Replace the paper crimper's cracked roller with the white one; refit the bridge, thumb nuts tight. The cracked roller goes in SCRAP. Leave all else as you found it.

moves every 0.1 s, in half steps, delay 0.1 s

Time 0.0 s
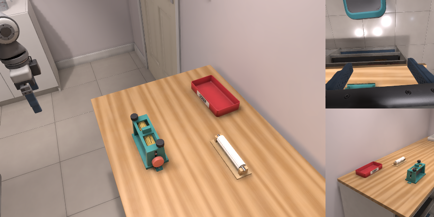C543 R395626402500600500459500591110e333541338

hold
B502500500
B508500500
B516500500
B525500500
B533500500
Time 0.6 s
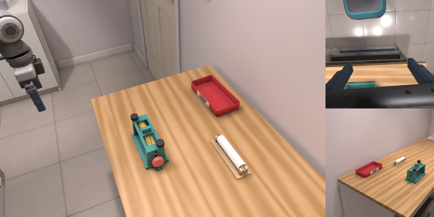C543 R399626404500600500459500591110e336541339

B540500500
B545500500
B550500500
B553500500
B556500500
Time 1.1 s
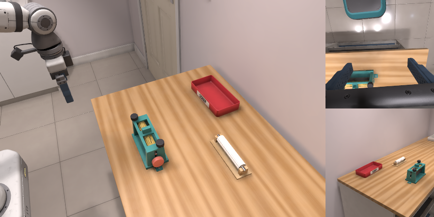C543 R419626413500600500459500591110e354541348

B556500500
B556500499
B553500499
B550500499
B544500499
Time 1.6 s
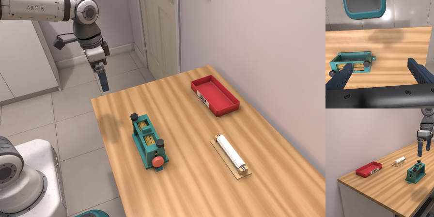C543 R444626424500600500459500591110e379541359

B538500499
B531500499
B524500499
B515500499
hold
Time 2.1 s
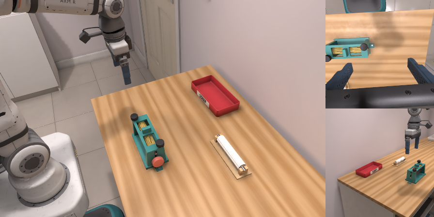C543 R459626431500600500459500591110e396541366

hold
hold
hold
hold
hold
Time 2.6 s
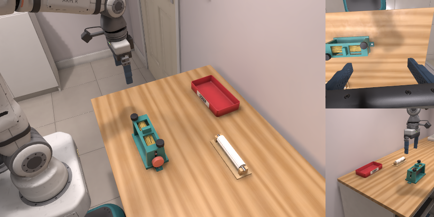C543 R459626431500600500459500591110e397541367

R503506493506512487500 B500500500
R507514483509526474500
R507518473510538461500
R510520472511544455500
R511520474508540456500
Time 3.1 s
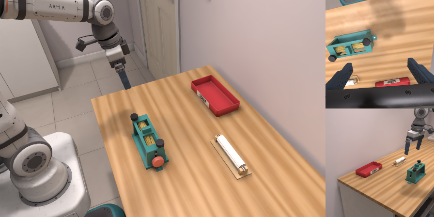C543 R461629428520598504477501597110e392541361

R510516478507532464500
R507510488502520479500
hold
R500500500501502498500
hold
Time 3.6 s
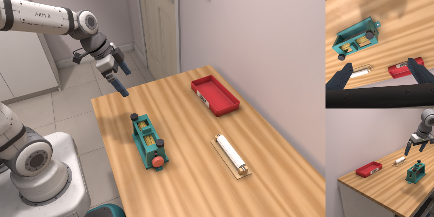C543 R463632424541591502496500600110e387541355

R498498499500500500500
R501506498498512504460
R502516494500536509460
R504528491503560514460
R505534489505580518460
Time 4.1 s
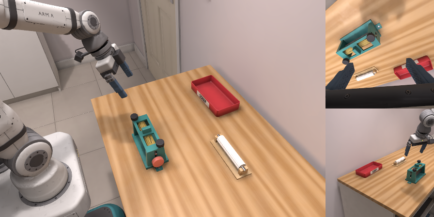C543 R462634423537593496512499599100e389541357

R504540486508590521460
R502542486511594520460
R502542486514596517465
R503542488516596513500
R503540488519594511500
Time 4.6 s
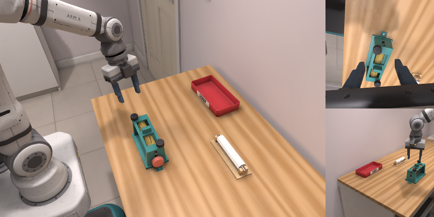C543 R463644420512598485579499561055e399541369

R503540488521594507500
R501544487522592505500
R502550490519592502500
R503552493513580499500
R502552496507562499500
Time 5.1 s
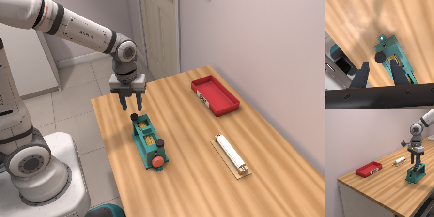C543 R464655417500600498599500484042e405541372

R500548500503544499500
R499542502501534498500
R500528500498522499500
R500512500500510500500
R500502500
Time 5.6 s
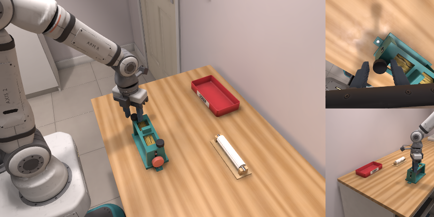C543 R464665417500600500589500453042e410543376

hold
hold
R500500500500500500460
R500500500500500500460
R500500500500500500460
R500500500500500500464
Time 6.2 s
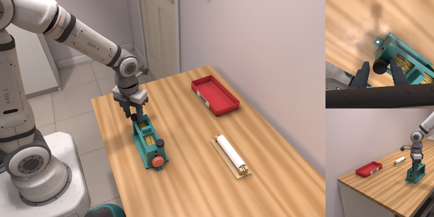C543 R464665417500600501588500453036e410543376

hold
hold
R500500500500492500500
R500500500500452500500
R500500500501408498500
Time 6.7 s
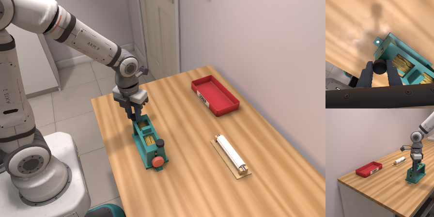C543 R464666417500600500589500455026e410543376

R500500500501382498500
R500500500501376498500
R500500500498376499500
R500500500499376497500
R500500500501376498500
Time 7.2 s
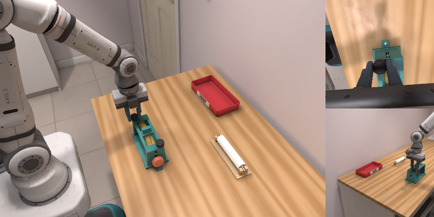C543 R464665417500600501590500544026e410543376

R500500500500374500500
R500500500501374498500
R500500500501376498500
R500500500500376500500
R500500500500376500500
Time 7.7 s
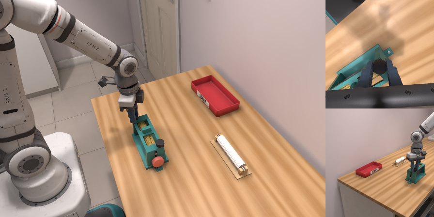C543 R464665417500600500503500600026e410543376

R500500500500376500500
R500500500500376500500
R500500500500374500500
R500500500500374500500
R499500502500376500500
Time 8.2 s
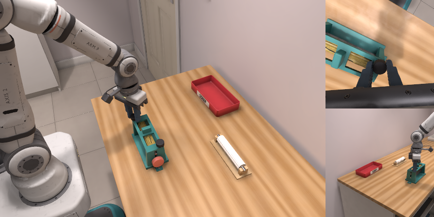C543 R464665417500600500414500550026e410543376

R499500502500376500500
R499500502500376500500
R499500502500376500500
R499500502501376498500
R499500502501374498500
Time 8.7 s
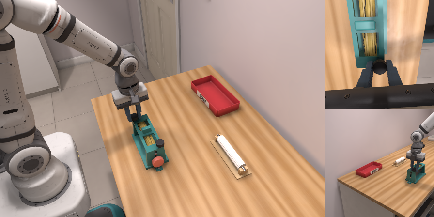C543 R464665417500600500415500448026e410543376

R499500502501374498500
R499500502501384498500
R499500502501424498500
R499500502500468500500
hold
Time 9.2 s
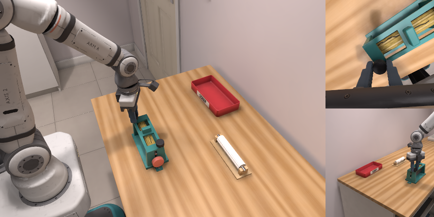C543 R464665417500600500494500400026e410543376

hold
R499500502500500500510
R499500502500500500508
hold
hold
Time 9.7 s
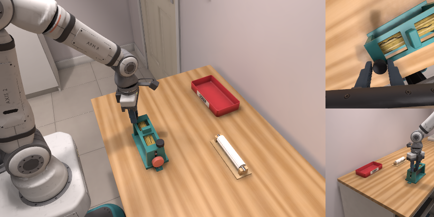C543 R464665417501600500497500400034e410543376

R501500498502510501500
R499500497502548501500
R499500497500592500500
R500498500500618500500
R500498500500624500500
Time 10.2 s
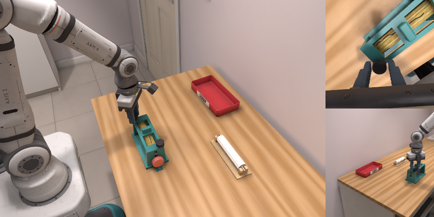C543 R464665417500600501467501406034e410543376

R500500500500624500500
R500500500500624500500
R500500500500624500500
R500500500500626500500
R500500500502626501500
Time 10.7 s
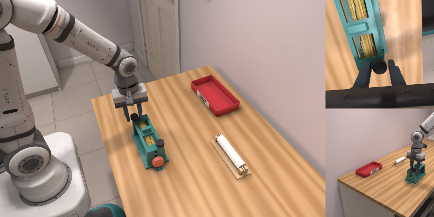C543 R464665417501600500401501484034e410543376

R500500500502624501500
R500500500502624501500
R498500499499624502500
R500500500499624502500
R500500500500624500500
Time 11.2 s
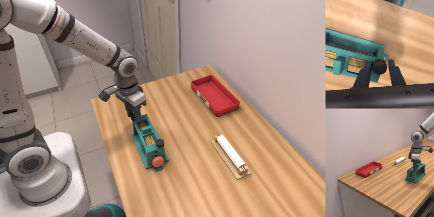C543 R464665417501600501439500580034e410543376

R500500500500624500500
R500500500500624500500
R500500500502624501500
R500500500502626501500
R500498500500626500500
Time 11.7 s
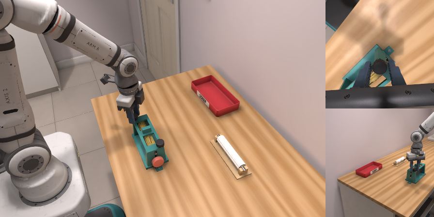C543 R464666417500600500541499591034e410543376

R500498500500624500500
R500500500500624500500
R498500499500624500500
R500500500500624500500
R500500500500616500467
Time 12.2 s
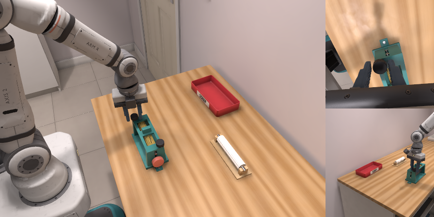C543 R464665417500600500600500507034e410543376

R500500500500576500500
R500500500500532500500
hold
R500500500500492500500
R500500500500452500500
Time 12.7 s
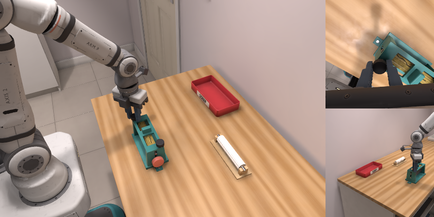C543 R464665417500600500588500453026e410543376

R500500500500408500500
R500500500500382500500
R500500500500376500500
R500500500500376500500
R500500500500376500500
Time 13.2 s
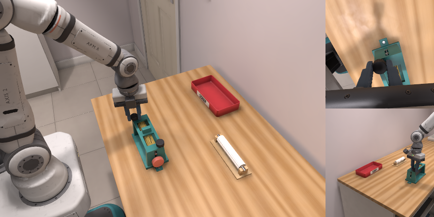C543 R464665417500600500597500525026e410543376

R499500502500376500500
R498500499500376500500
R498500499500374500500
R498500499500374500500
R498500499500376500500
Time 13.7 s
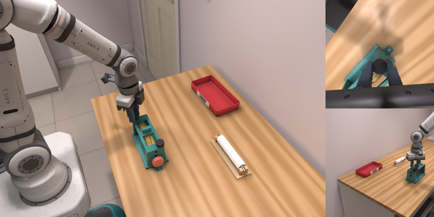C543 R464665417500600500525499597026e410543376

R498500499500376500500
R498500499500376500500
R498500499500376500500
R498500499499376497500
R498500499499374497500
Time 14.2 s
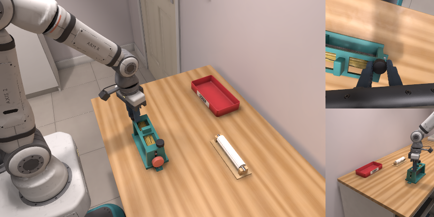C543 R464665417500600501427499568026e410543376

R499500497499374497500
R499500497498376499500
R499500497499376497500
R499500497499374497500
R501500498499374497500
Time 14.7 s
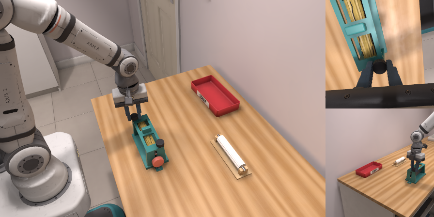C543 R464665417500600501405500468026e410543376

R501500498501376498500
R501500498501376498500
R501500498501384498500
R501500498501422498500
hold
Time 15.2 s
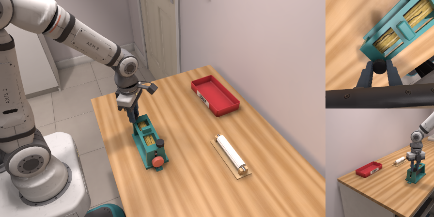C543 R464665417500600500482500402026e410543376

hold
R500500500500500500500
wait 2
R500500500500502500510
R500500500500502500508
hold
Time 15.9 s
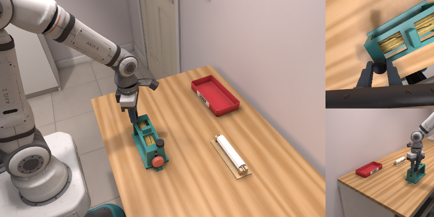C543 R464665417500600500497500400026e410543376

hold
hold
hold
R500498500500524500500
R501498498500570500500
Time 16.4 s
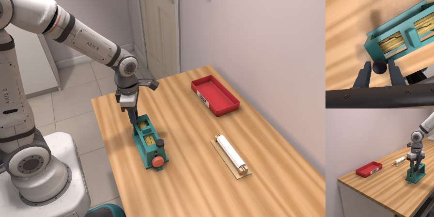C543 R464665417500600500496500400034e410543376

R501500498500608500500
R500500500500622500500
R500500500500624500500
R500500500500624500500
R500500500500626500500
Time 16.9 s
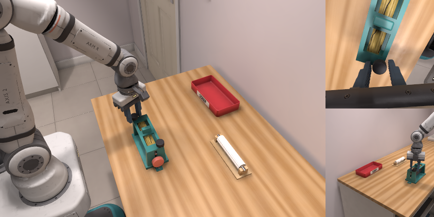C543 R464665417500600500423501436034e410543376

R500500500500626500500
R500500500500624500500
R500500500502624501500
R500500500502624501500
R500500500500624500500
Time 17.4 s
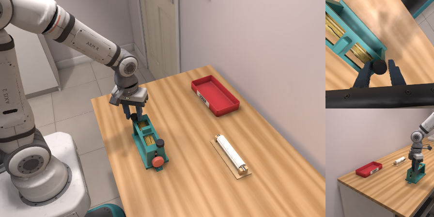C543 R464665417501600501407500537034e410543376

R500500500500624500500
R500500500500624500500
R500498500502624501500
R500498500502624501500
R500500500500626500500
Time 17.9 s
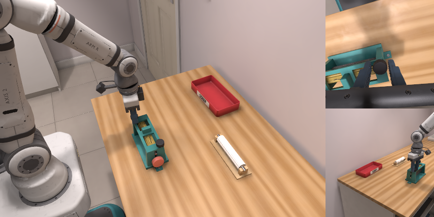C543 R464665417501600501488500599034e410542376

R500500500500626500500
R500500500500624500500
R500500500502624501500
R500500500502624501500
R500500500500624500500
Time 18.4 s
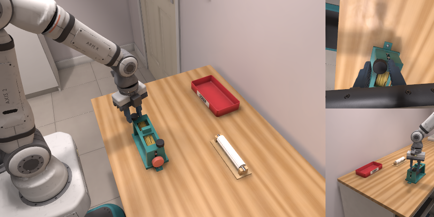C543 R464665417501600500582499557034e410543376

R498500499500624500500
R498500499500624500500
R500500500502600501467
R500498500500554500500
hold
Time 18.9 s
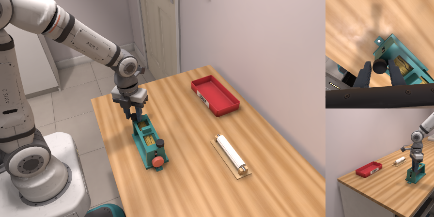C543 R464665417501600501591500460034e410542376

hold
R500500500
hold
R500500500500474500500
R500500500500428500500
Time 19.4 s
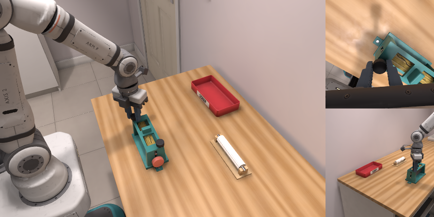C543 R464665417501600500588500453026e410542376

R500500500500392500500
R500500500500378500500
R499498502500376500500
R499498502500376500500
R499498502500376500500
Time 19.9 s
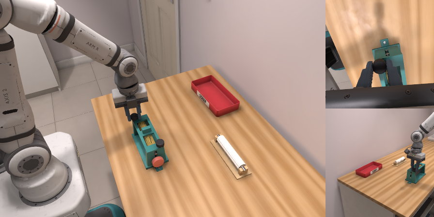C543 R464665417501600501594499535026e410542376

R497498501500374500500
R497498501500374500500
R498498499498376499500
R498498499498376499500
R498498499500376500500
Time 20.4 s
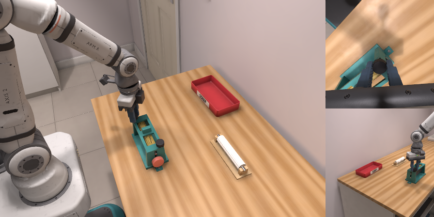C543 R465665417500600501514499599026e410543376

R498496499500374500500
R498496499498374499500
R498496499498376499500
R499496497498376499500
R499496497498376499500
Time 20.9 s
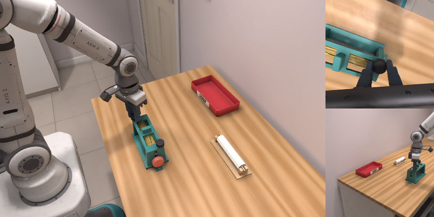C543 R464665417500600501419500559026e410543376

R499496497498374499500
R499496497499374497500
R499496497501376498500
R499496497501376498500
R499494497499376497500
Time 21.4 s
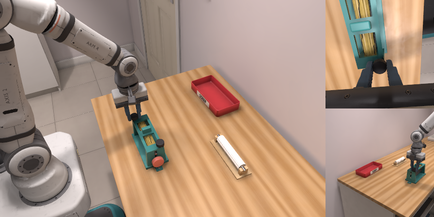C543 R464665417500600501410500457026e410542376

R501494498499374497500
R501494498501374498500
R501494498500402500500
R501494498500448500500
hold
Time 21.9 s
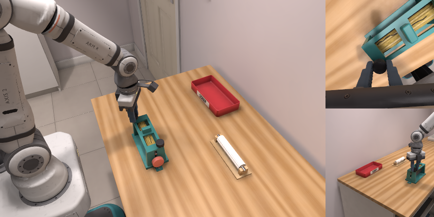C543 R464665417500600501490501401026e410542376

hold
R501494498500500500500
R501494498500500500510
R501494498500500500507
hold
hold
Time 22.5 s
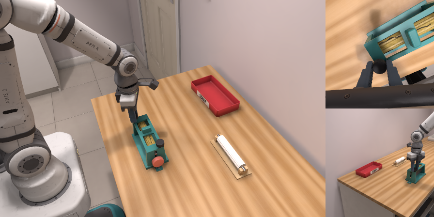C543 R464665417500600500497500400026e410542376

R500498500500510500500
R499500502500548500500
R500500500500592500500
R500502500500618500500
R500502500500624500500
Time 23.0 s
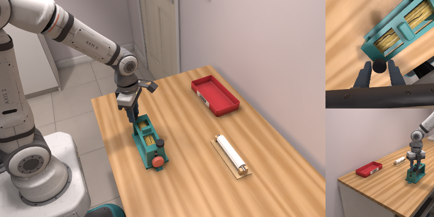C543 R464664417500600500467500406033e409542375

R500500500500624500500
R500500500500624500500
R500500500500624500500
R500500500500626500500
R500500500500626500500
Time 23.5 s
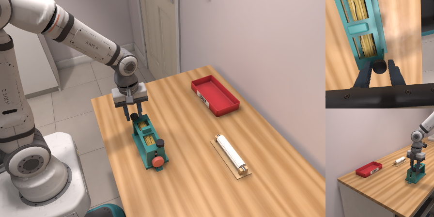C543 R464665417501600500401501484033e410542376

R500500500502624501500
R500500500502624501500
R498500499500624500500
R498500499500624500500
R500500500500624500500
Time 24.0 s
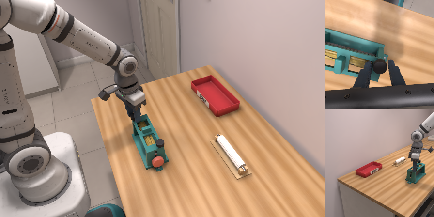C543 R464665417501600501439500580033e410542376

R500500500502624501500
R500500500502624501500
R500500500500626500500
R500500500500626500500
R500500500500624500500
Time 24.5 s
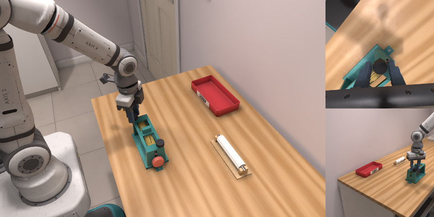C543 R464665417501600501541499591033e410542375

R500500500502624501500
R500500500502624501500
R500502500500624500500
R500502500500624500500
R500500500500616500467
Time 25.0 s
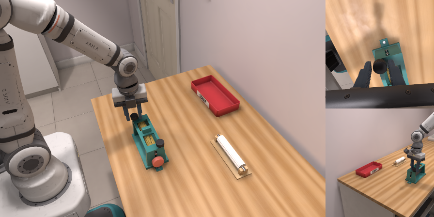C543 R464665417501600501600499507033e410542376

R500500500500578500500
hold
hold
hold
hold
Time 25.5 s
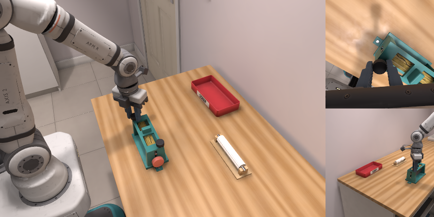C543 R464665417501600500588500453026e410542376

R500500500500492500500
R500498500500452500500
R500498500500408500500
R500498500500382500500
R500498500500376500500
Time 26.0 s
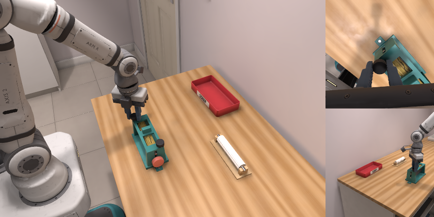C543 R464665417500600500598500482026e410543376

R500498500500376500500
R500498500500376500500
R498498499500376500500
R498496499500374500500
R498496499500374500500
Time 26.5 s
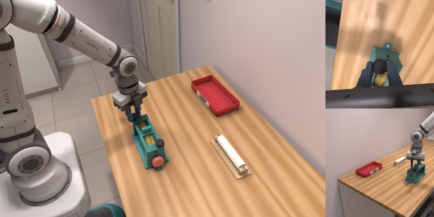C543 R464665417500600501563499578026e410543376

R498496499501376498500
R498496499500376500500
R498496499500376500500
R498496499500376500500
R498496499500376500500
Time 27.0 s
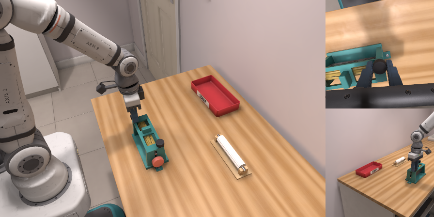C543 R464665417500600501461500592026e410542376

R498496499500374500500
R498496499500374500500
R499494497500376500500
R499494497500376500500
R499494497498376499500
